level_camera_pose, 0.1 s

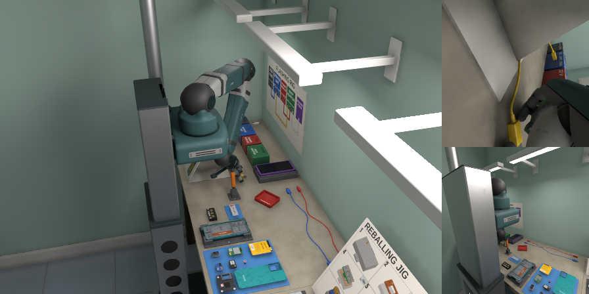R 63 1097 1536, 49 87 5, -8 -1 100, 20, tips 17 22 106, 17 70 107, 6 44 74. Base. Camera 1095, -1 52 85, 100 3 0
R516774634549587505492499600020t500500500i500500500m500500500 B500500500

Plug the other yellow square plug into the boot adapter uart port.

R516775634549587504492500600014t501504501i501496501m500500499
